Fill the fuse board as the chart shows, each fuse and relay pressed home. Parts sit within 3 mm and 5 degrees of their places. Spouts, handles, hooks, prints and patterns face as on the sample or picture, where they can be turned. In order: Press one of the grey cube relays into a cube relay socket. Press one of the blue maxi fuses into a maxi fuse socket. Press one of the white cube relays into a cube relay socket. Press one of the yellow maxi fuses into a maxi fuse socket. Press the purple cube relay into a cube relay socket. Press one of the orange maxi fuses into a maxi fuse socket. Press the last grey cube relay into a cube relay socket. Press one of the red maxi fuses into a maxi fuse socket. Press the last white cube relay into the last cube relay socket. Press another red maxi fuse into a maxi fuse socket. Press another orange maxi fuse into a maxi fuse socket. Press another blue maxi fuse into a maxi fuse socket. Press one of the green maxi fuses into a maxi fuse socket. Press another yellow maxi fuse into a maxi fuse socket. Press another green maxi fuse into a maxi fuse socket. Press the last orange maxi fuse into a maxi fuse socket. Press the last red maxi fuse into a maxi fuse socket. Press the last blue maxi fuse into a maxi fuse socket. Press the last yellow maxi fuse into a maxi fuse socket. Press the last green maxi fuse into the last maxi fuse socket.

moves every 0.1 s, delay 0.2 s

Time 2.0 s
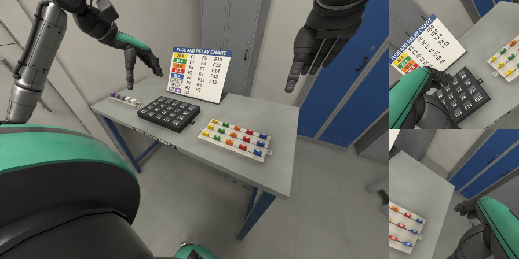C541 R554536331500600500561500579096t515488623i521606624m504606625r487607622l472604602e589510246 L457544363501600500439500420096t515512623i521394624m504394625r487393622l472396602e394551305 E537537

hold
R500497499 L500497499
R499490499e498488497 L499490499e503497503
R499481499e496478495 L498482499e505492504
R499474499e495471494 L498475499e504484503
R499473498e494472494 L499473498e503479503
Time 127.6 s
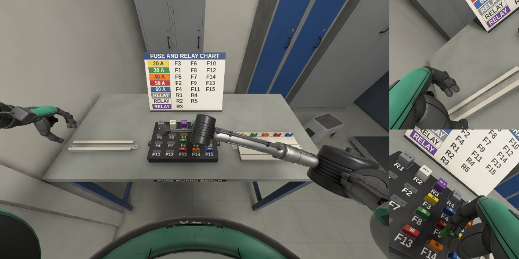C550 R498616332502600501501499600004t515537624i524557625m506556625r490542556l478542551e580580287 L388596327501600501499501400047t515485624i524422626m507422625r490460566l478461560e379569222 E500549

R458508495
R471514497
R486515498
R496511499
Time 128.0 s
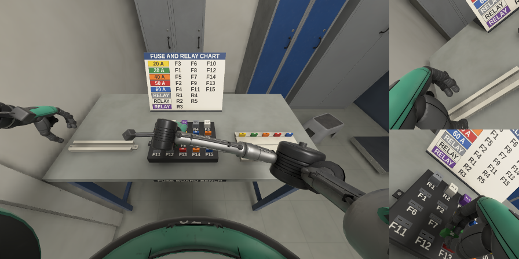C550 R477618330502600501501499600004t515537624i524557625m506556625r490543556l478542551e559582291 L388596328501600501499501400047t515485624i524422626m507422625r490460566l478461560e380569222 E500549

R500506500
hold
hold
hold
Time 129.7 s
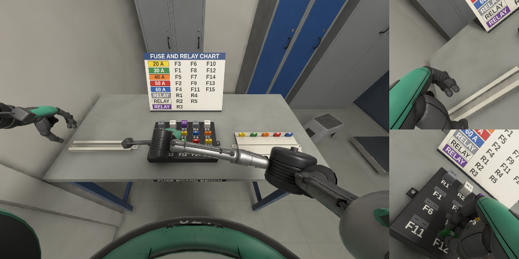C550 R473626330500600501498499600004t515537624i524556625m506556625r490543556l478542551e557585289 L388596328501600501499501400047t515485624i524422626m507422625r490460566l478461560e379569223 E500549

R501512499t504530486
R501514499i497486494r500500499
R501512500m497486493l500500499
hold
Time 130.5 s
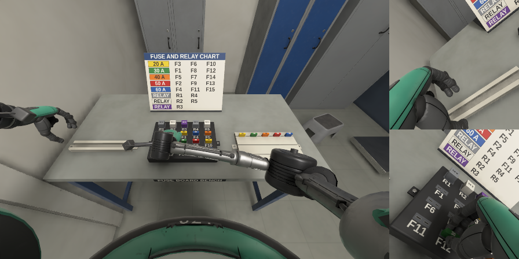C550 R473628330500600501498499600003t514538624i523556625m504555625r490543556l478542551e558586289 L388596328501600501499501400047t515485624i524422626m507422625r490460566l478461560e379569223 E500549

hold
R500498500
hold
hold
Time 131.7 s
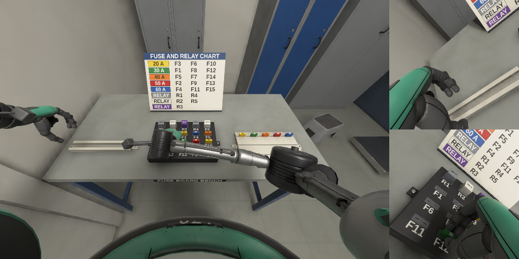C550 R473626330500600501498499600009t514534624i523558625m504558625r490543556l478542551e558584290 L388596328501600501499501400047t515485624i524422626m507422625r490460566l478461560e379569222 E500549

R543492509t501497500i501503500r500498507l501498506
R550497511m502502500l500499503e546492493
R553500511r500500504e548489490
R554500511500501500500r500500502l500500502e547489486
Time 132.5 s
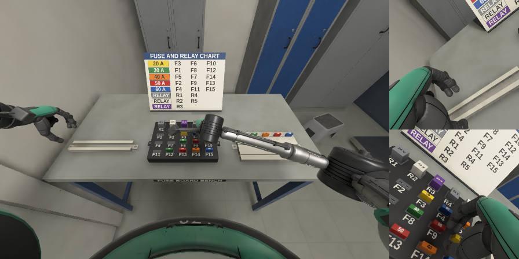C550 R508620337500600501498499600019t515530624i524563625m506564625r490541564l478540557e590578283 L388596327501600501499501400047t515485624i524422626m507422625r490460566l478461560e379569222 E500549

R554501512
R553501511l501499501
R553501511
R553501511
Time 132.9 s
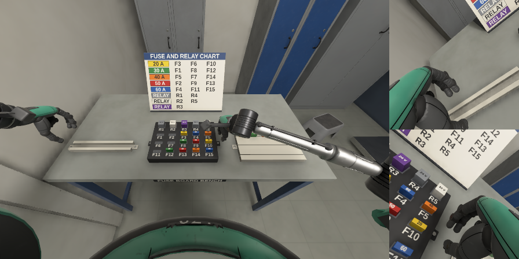C550 R532620342501600501499499600019t515530624i524563625m506564625r490541566l478540559e606570274 L388596328501600501499501400047t515485624i524422626m507422625r490460566l478461560e379569222 E500549

R553501511500501500500
R554501512
R553504512
R551507511
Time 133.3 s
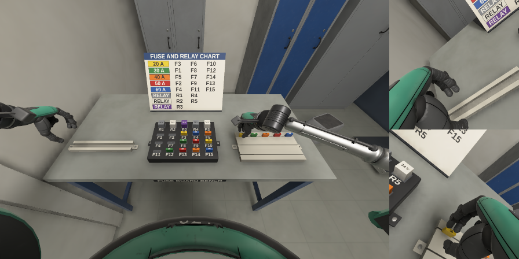C550 R555621346501600501500499600019t515530624i524563625m506564625r490541566l479539560e616561263 L388596328501600501499501400047t515485624i524422626m507422625r490460566l478461560e379569222 E500549

R545509509500501500500
R537510508
R526510506
R516507503500501499500
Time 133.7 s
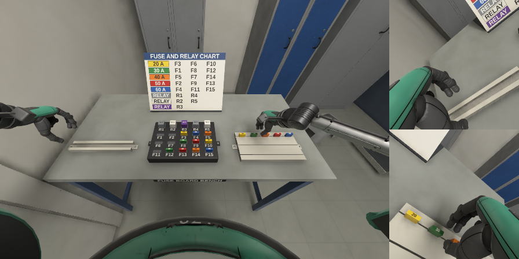C550 R576623351501600501500499600019t515530624i524563625m506564625r490541566l479539560e621555257 L388596328501600501499501400047t515485624i524422626m507422625r490460566l478461560e379569222 E500549

R508503501
hold
R500500500
hold
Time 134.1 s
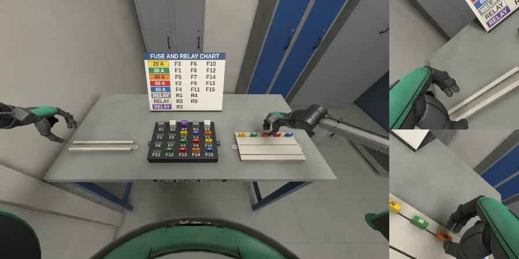C550 R585626352502600501501499600019t515530624i524563625m506564625r490541566l479539560e622554255 L388596328501600501499501400047t515485624i524422626m507422625r490460566l478461560e379569222 E500549

R500501500
R500504500
R500508500501500500500
R500510500e499501502
R500510500t500502500i500498500m500498500e499501503
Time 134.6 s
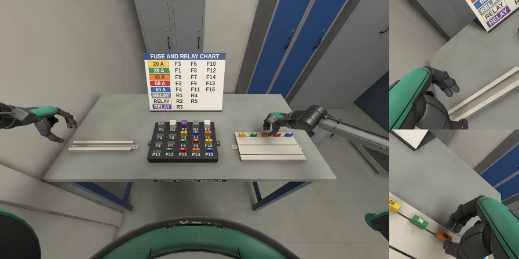C550 R585627352502600501501499600019t515530624i524563625m506564625r490541566l479539560e621554256 L388596328501600501499501400047t515485624i524422626m507422625r490460566l478461560e379569222 E500549

R500507500t500504500i500495500m500495500
R499506500t500504500
R500503500t500504500i500495500m500495500
R500502500t500504500i500495500m500495500
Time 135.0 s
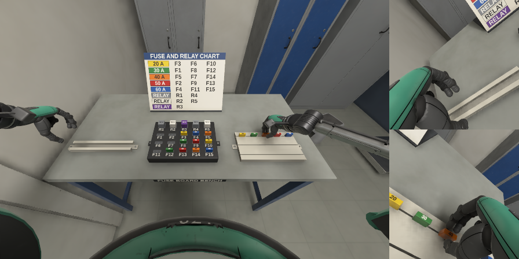C550 R585631352502600501501499600015t515532624i524562625m506562625r490541566l479539560e621555256 L388596328501600501499501400047t515485624i524422626m507422625r490460566l478461560e379569222 E500549

Rt500504500i500495500m500495500
R500499500t500499500i500495500m500498500
R500494499t500504499i499498499m500499499r500500499l500500499
R500488499t501510497i499497498m500497498r500500497l500500498
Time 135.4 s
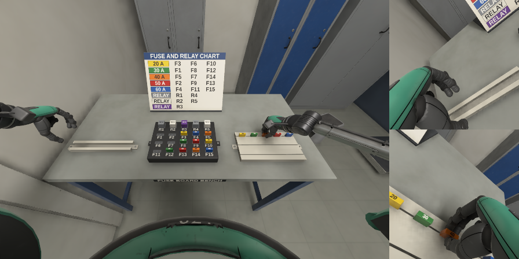C550 R585632353502600502501498600006t515535625i524556626m506556626r490541566l479539560e621556257 L388596328501600501499501400047t515485624i524422626m507422625r490460566l478461560e379569222 E500549

R500477500t502515495i498496497m500495497l501500497
R497468500r500500497
R482468498t501513496i499493498m499494497r500500497l501501497
R465475496t501512496
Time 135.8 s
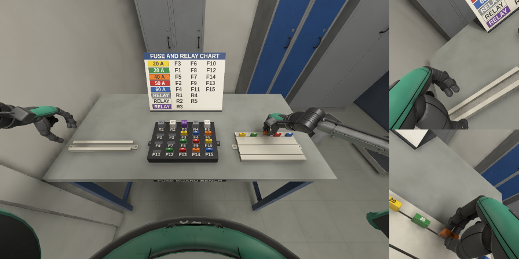C550 R584627352502600502501498600005t515536624i524556625m507556625r490541564l479539558e622553255 L388596328501600501499501400047t515485624i524422626m507422625r490460566l478461560e379569222 E500549

R452486494r499500497l500500498
R446495494r499500497l500500498
R444499494500499500500
R444500494r500501497l500501498e481520526
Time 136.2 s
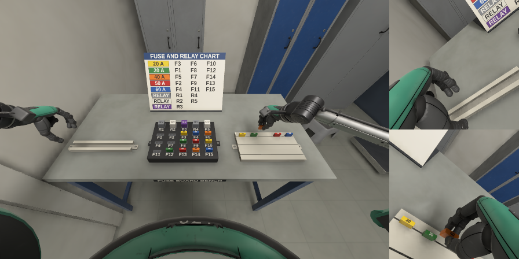C550 R571616351502600502501498600004t515537624i524556626m506556625r490541561l479539555e621554258 L388596328501600501499501400047t515485624i524422626m507422625r490460566l478461560e379569222 E500549

R445500494e478519527
R445500494
R444500493r500501498l500501499
R444500493
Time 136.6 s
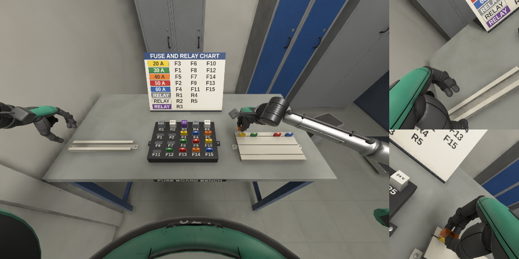C550 R547616349502600502501498600004t515537624i524556626m506556625r490541558l479540553e613563269 L388596328501600501499501400047t515485624i524422626m507422625r490460566l478461560e379569222 E500549

R445500493500499500500
R445500494e461514526
R444500494e458511525
R444499494e455511523
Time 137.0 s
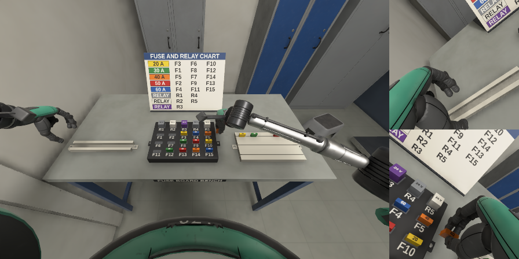C550 R523616346502600502500498600004t515537624i524556626m506556625r490542556l478541552e598572280 L388596328501600501499501400047t515485624i524422626m507422625r490460566l478461560e379569222 E500549

R445499493e453510519
R445500493e452507516
R445499493
R447501494500499500500
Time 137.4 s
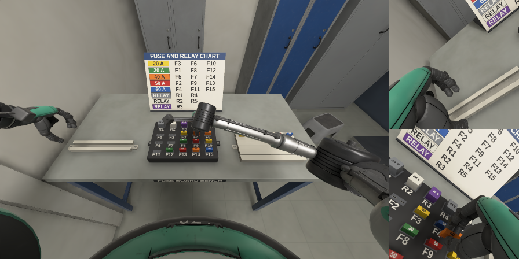C550 R499616343502600502500498600004t515537624i524556626m506556625r490542556l478541552e579577290 L388596327501600501499501400047t515485624i524422626m507422625r490460566l478461560e379569222 E500549

R457508495
R471514497
R486515498
R496511499
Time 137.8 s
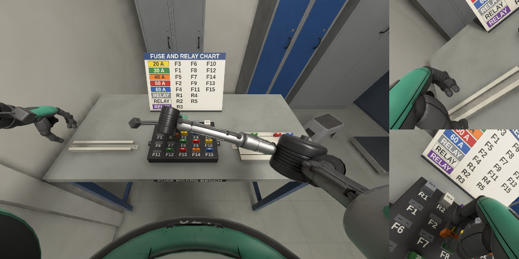C550 R477618341503600501499499600004t515537624i524556626m506556625r490542556l478541552e559579294 L388596328501600501499501400047t515485624i524422626m507422625r490460566l478461560e380569222 E500549

R500506499
hold
hold
hold
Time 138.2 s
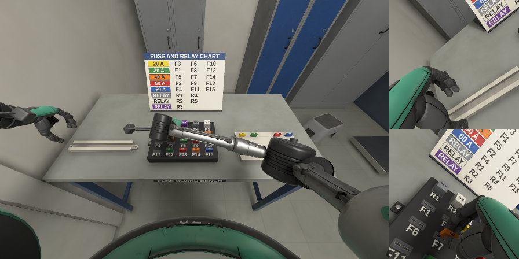C550 R473623340502600502499498600004t515537624i524556626m506556625r490542556l478541552e555580293 L388596328501600501499501400047t515485624i524422626m507422625r490460566l478461560e379569222 E500549

R500501501500502502500
R500503501500504503500
R500504500
R500503500
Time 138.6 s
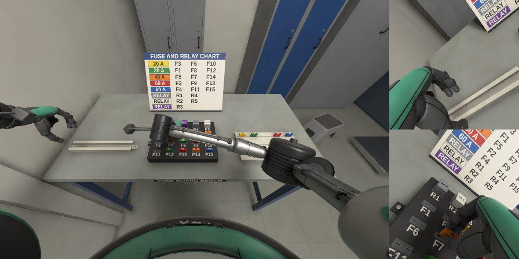C550 R473623340501600502500498600004t515537624i524556626m506556625r490542556l478541552e555581293 L388596328501600501499501400047t515485624i524422626m507422625r490460566l478461560e380569222 E500549

R501503501
R502504502
R501506501
R500507499e501500501
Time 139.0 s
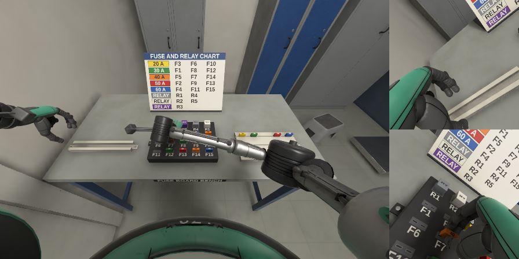C550 R473625341499600502502498600004t515537624i524556626m506556625r490542556l478541552e555582292 L388596328501600501499501400047t515485624i524422626m507422625r490460566l478461560e379569222 E500549

R500506499
R501505500500500500500
hold
Ri498492497m500494498r500501499l500501499
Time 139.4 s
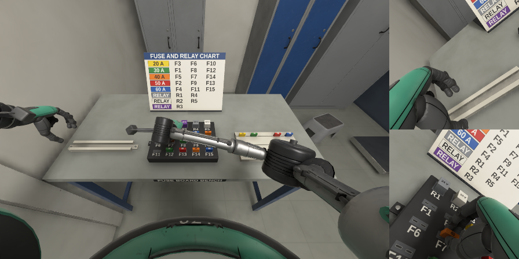C550 R473626341499600502502498600004t515537624i524556626m506556625r490542556l478541552e555581293 L388596328501600501499501400047t515485624i524422626m507422625r490460566l478461560e379569223 E500549

R500505499t502515495i497491496m500493497r500501500l500501500
R501509499t503524490i497486494m499488495
R501511499t504529487i496484493m499486493
R501513499t504529486
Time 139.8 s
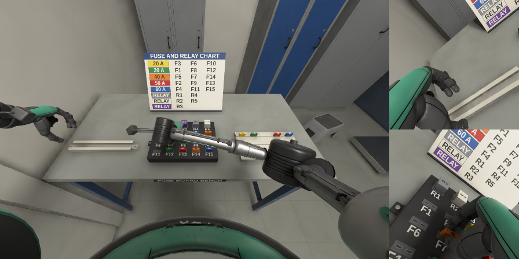C550 R473626341499600502502498600004t515537624i524555625m506556625r490543556l478542551e556581293 L388596328501600501499501400047t515485624i524422626m507422625r490460566l478461560e379569223 E500549

R501515499
R501516500m498486493
hold
R501507500
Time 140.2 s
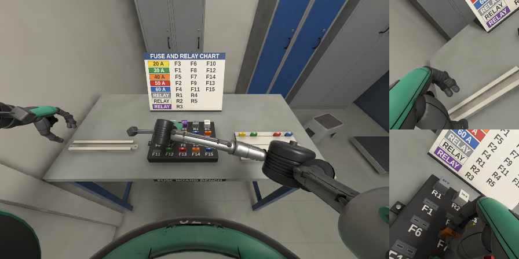C550 R473627341499600503502497600003t514538623i521555625m507555625r490543556l478542551e555582293 L388595328501600501499501400047t515485624i524422626m507422625r490460566l478461560e379569223 E500549

R501503500
R501500501
R501498501
hold
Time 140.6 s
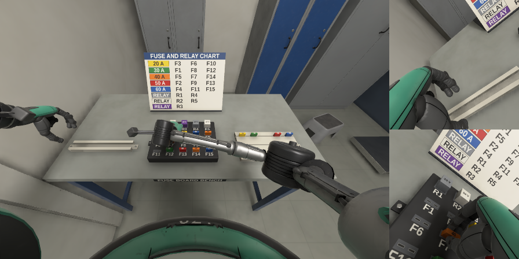C550 R473628341499600503502497600003t514537623i521555625m505555625r490543556l478542551e555582292 L388596328501600501499501400047t515485624i524422626m507422625r490460566l478461560e379569223 E500549

hold
Rt504523491i500488495m500489495
Rt501508498i500496499m500496499
Rt500499500i499501500m500501500
R501498500t500499500i499501500
R502491500t500499499i499502499m500502499
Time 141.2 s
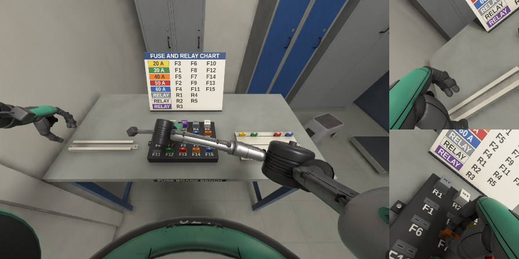C550 R473628341499600502502498600005t514536624i522555625m505556625r490543556l478542551e555582292 L388596328501600501499501400047t515485624i524422626m507422625r490460566l478461560e379569222 E500549

R505484500t500499500i500502500m500502500
R517482501t500496500i500506500m500506500r500499501l500499501
R531485503i501506500m501506500r500498504e529493501
R544491505t501497500i502505500l500499503e540494497
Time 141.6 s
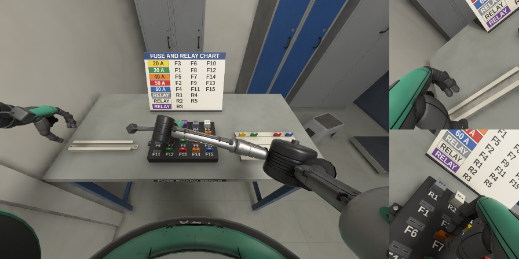C550 R475623341499600502502498600009t514534624i521558625m505558625r490543556l478542551e556581292 L388596328501600501499501400047t515485624i524422626m507422625r490460566l478461560e379569222 E500549

R552497505m501502500r500498504l501498506e546495492
R555501505i502501500r500499506e548495487
R554500505l500500503e547492485
R554500505500500499500i501500500r500501503l500500502
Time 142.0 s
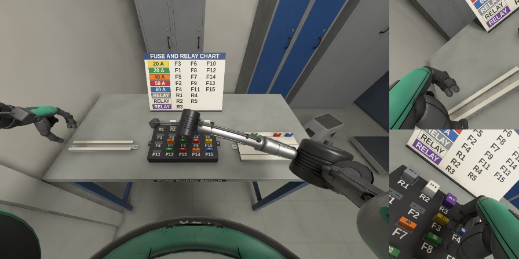C550 R494620343499600502503498600018t515530624i523563625m506563625r490540561l478540556e573579291 L388596328501600501499501400047t515485624i524422626m507422625r490460566l478461560e379569222 E500549

R554500505r500500502
R554500505r500500501
R554500505
R554500505e536479476
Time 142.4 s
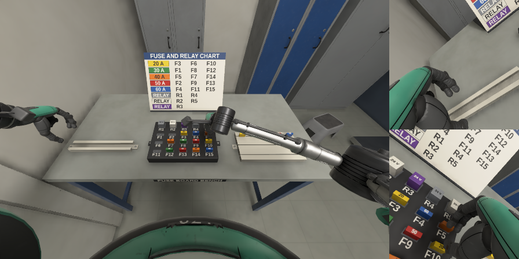C550 R518620345500600502502498600018t515530624i524564625m506564625r490540566l478540559e592575283 L388596328501600501499501400047t515485624i524422626m507422625r490460566l478461560e379569222 E500549

R555500506499500499500l501500501e533476477
R555500506
R554501505
R554501505
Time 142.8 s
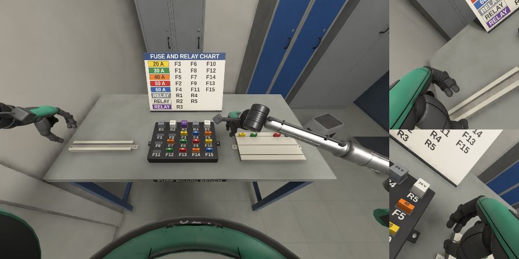C550 R542620347501600502502498600018t515530624i524564625m506564625r490540566l479539559e608567273 L388596328501600501499501400047t515485624i524422626m507422625r490460566l478461560e379569222 E500549

R554502505
R554501506
R554502505500499500500
R554504505
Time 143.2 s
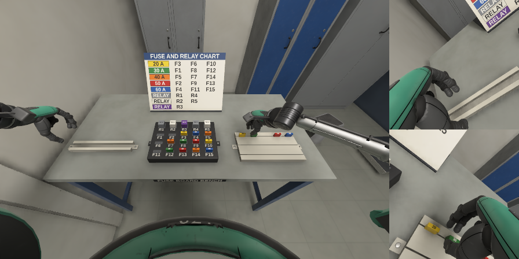C550 R565621349501600501502499600018t515530624i524564625m506564625r490540566l479539560e618558262 L388596328501600501499501400047t515485624i524422626m507422625r490460566l478461560e379569222 E500549

R553506506500500499500
R546509505
R537511503
R527509502
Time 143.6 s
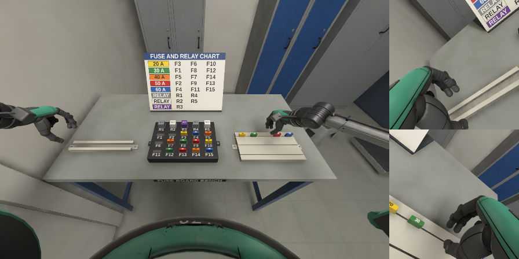C550 R588623352502600501501499600018t515530624i524564625m506564625r490540566l479539560e623551254 L388596328501600501499501400047t515485624i524422626m507422625r490460566l478461560e379569222 E500549

R517506502
R508503501
hold
hold
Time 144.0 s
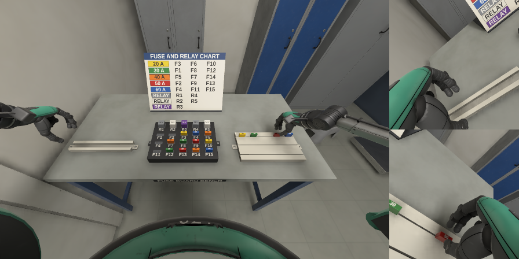C550 R598626352502600501501499600018t515530624i524564625m506564625r490540566l479539560e623550252 L388596328501600501499501400047t515485624i524422626m507422625r490460566l478461560e379569222 E500549

R500499500
R500500500
R500504500
R500509500
R500511501
R500510501t500501500i500498500m500498500
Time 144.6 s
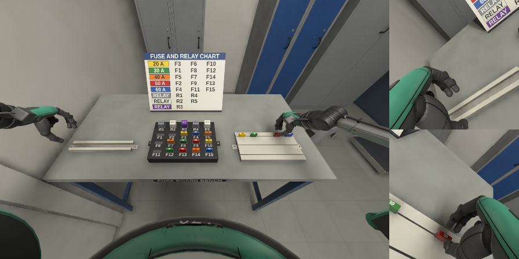C550 R599627352502600501501499600018t515530624i524564625m506564625r490540566l479539560e623550252 L388596328501600501499501400047t515485624i524422626m507422625r490460566l478461560e379569222 E500549

R500507500t500503500i500496500m500496500
R500505500i500496500m500496500
R500503500t500503500i500496500m500496500
R500502500t500503500i500496500m500496500
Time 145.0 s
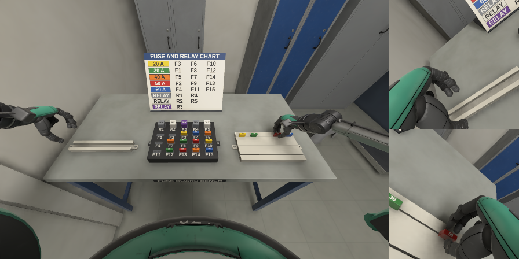C550 R599631353502600501501499600016t515531624i524562625m506562625r490540566l479539560e623552253 L388596328501600501499501400047t515485624i524422626m507422625r490460566l478461560e379569222 E500549

Ri500495500m500496500
R500499500t500503500i500495500m500495500
R500494500t500498500i500495500m500495500
R500487500t500504499i499499499m500499499l500500499
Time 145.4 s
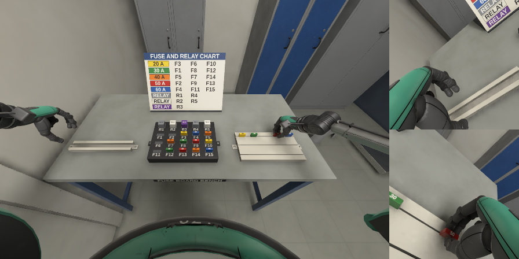C550 R599632353502600501501499600008t515534624i524557625m506557625r490540566l479539560e623552253 L388596328501600501499501400047t515485624i524422626m507422625r490460566l478461560e379569222 E500549

R500476499t501510497i499498498m500498498r500500497l500500498
R497468499t502515495i499497498m500498497l500500497
R481469499t502513496m500496497r500500497
R464475500t501511497i499494498m500494498r500500497l501500498
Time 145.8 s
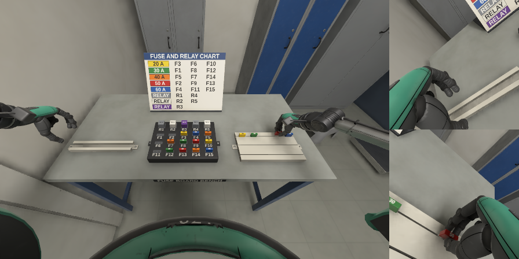C550 R599627353502600501501499600006t515534624i524555625m506555625r490540566l479540559e623550252 L388596328501600501499501400047t515485624i524422626m507422625r490460566l478461560e379569222 E500549

R451486500t501510497i498493498r500500497l501501498e495507514
R446496500m499494498r500500497l501500498e492512519
R443499500m499494497r500500497l500500498e489517523
R443500499
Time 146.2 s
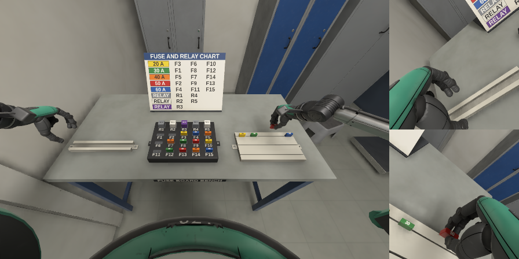C550 R585616353502600501501499600005t515536624i524556625m507556625r490540562l479540556e623550254 L388596328501600501499501400047t515485624i524422626m507422625r490460566l478461560e379569222 E500549

R444500499500499500500r500501497l500500498
R444499499
R444500499
R443500499r499501499l500501499
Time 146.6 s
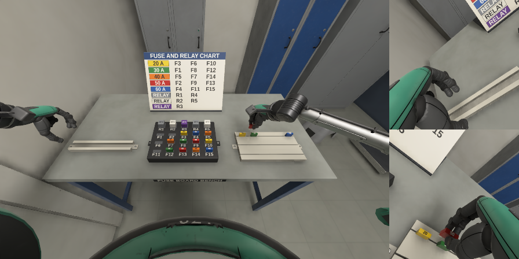C550 R561616352502600501501499600004t515536624i523556626m506555625r491540559l479540554e617557264 L388596327501600501499501400047t515485624i524422626m507422625r490460566l478461560e379569222 E500549

R443500500
R444500500e465516529
R444500499r500501499l500501499e463513528
R443499499e460512526
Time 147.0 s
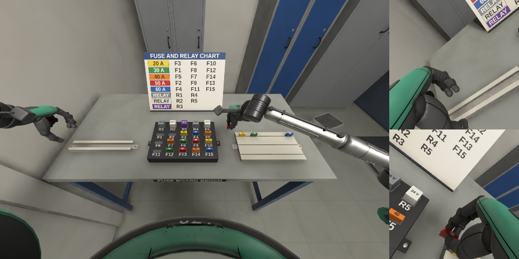C550 R536616352502600501501499600004t515536624i523556626m506555625r490541557l479541552e605567277 L388596328501600501499501400047t515485624i524422626m507422625r490460566l478461560e379569222 E500549

R444500499501499500500e458511523
R444499499e456509521
R444499499e453507519
R444500499e452505516
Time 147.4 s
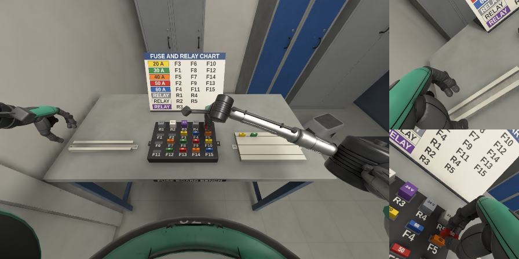C550 R512616352502600502500498600004t515536624i523556626m506555625r490542556l478542551e588573288 L388596328501600501499501400047t515485624i524422626m507422625r490460566l478461560e379569222 E500549

R444499499e451502513
R446501499e451500510
R457507499
R470514499500499501500
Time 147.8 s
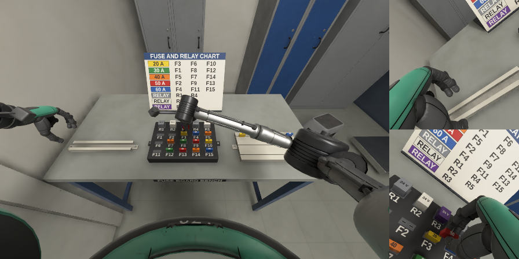C550 R487617352502600502500498600004t515536624i523556625m506555625r490542556l478542551e566575296 L388596328501600501499501400047t515485624i524422626m507422625r490460566l478461560e379569222 E500549

R485515500
R496512500
R500506500
hold
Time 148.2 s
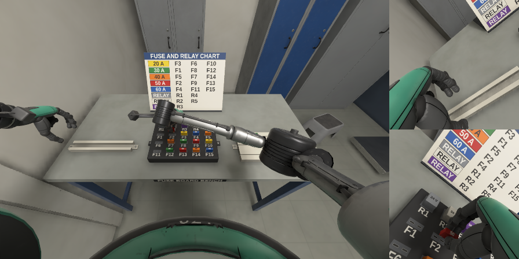C550 R473621352502600502499498600004t515536624i523556625m506555625r490542556l478542551e554576297 L388596328501600501499501400047t515485624i524422626m507422625r490460566l478461560e380569222 E500549

R500500500
hold
hold
R500501499502501500500
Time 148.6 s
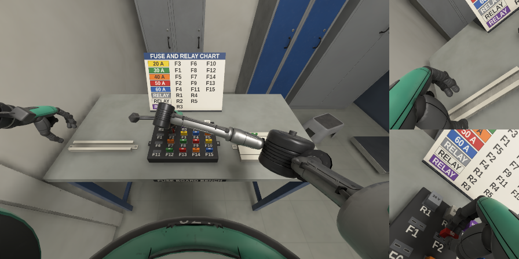C550 R473623352501600502499498600004t515536624i523556625m506555625r490542556l478542551e553576296 L388596328501600501499501400047t515485624i524422626m507422625r490460566l478461560e379569222 E500549

R500502499504501500500
R500503499t500510497m500495498r500501500
R500503500
R501504501
